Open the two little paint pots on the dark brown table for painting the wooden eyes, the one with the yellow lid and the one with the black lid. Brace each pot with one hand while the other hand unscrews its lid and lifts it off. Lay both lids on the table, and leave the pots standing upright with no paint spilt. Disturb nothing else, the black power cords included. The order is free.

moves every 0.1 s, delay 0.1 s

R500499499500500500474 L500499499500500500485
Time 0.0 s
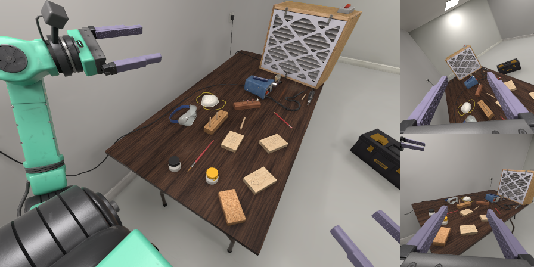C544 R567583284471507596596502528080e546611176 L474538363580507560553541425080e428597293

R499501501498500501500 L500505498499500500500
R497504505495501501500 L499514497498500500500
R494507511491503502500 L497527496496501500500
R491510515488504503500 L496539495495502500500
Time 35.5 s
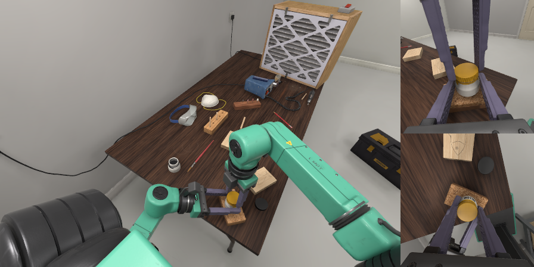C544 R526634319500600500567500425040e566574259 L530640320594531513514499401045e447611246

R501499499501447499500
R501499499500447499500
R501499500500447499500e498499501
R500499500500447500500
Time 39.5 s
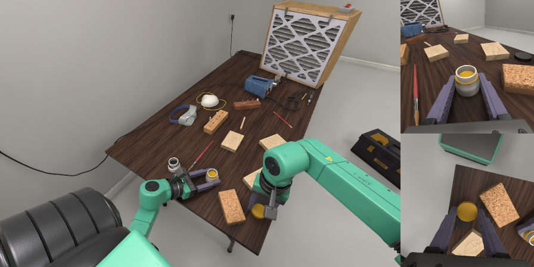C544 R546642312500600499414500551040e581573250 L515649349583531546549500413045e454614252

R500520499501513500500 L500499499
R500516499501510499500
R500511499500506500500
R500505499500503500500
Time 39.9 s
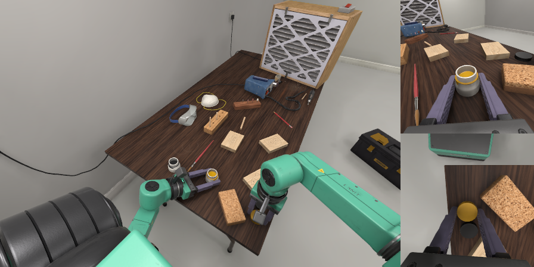C544 R546651312500600500424500565040e579576250 L515649349583531546549500413045e454614252

hold
hold
R500498499500500500514 L500499499500500500521
hold
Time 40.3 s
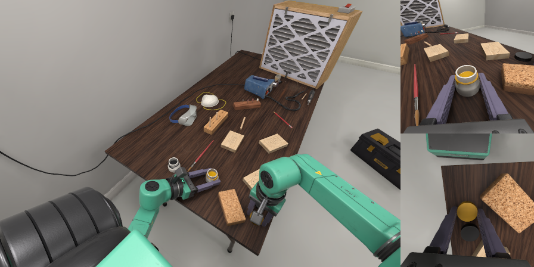C544 R546652312500600500425500566040e579576250 L515649349583531546549500413045e454614252

hold
hold
hold
hold
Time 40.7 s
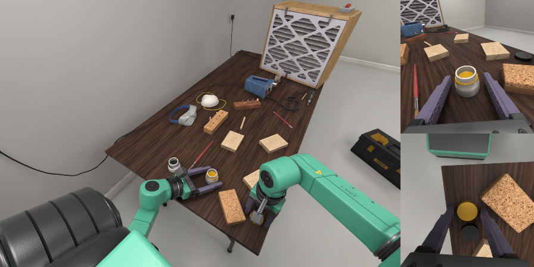C544 R546651312500600500425500566054e579576250 L515649349583531546549500413066e454614252

L499498498
R500494499501502500500 L494495496
R500487499501506500500 L488489492
R500478499500510500500 L481479488
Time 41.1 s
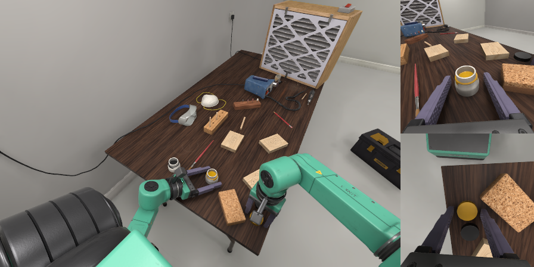C544 R546650312500600500427500568054e580575250 L513648348583531546549500413066e452614249

R500472499500513500500 L476471486
R499469499500514500500 L475467485
R500470499500513500500 L477468486e488489483
R501476499500511500500 L482474489
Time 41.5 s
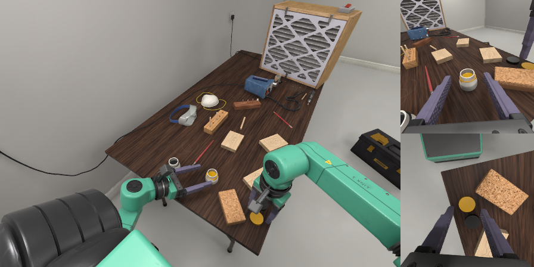C544 R546638312500600500441500581054e582570250 L503635342583531547549500413066e445609242

R500484499500508500500 L488482492
R500492499 L494490496
hold
L500499499
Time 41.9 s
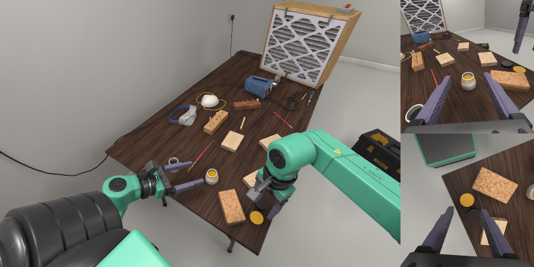C544 R546632312500600500449500586054e583568250 L499629340583531546549500413066e443607240

hold
hold
hold
hold
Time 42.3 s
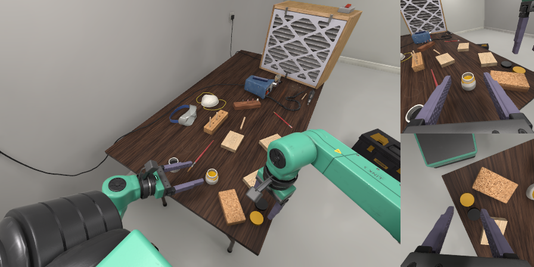C544 R546632312500600500449500586054e583568250 L499629340583531546549500413066e443607240

hold
hold
hold
hold
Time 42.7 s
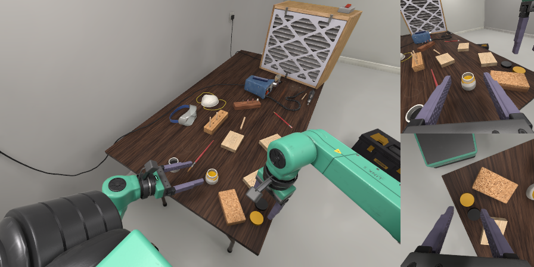C544 R546632312500600500449500586054e583568250 L499629340583531546549500413066e443607240

hold
hold
hold
hold
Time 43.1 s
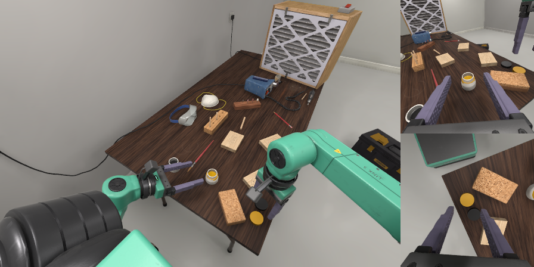C544 R546632312500600500449500586054e583568250 L499629340583531546549500413066e443607240

hold
hold
hold
hold
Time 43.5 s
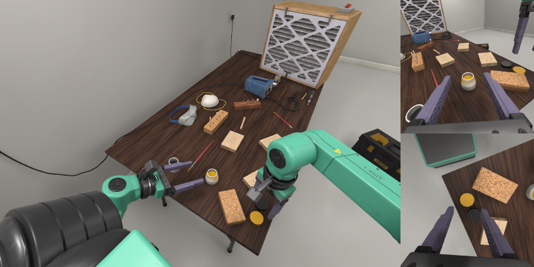C544 R546632312500600500449500586054e583568250 L499629340583531546549500413066e443607240

done
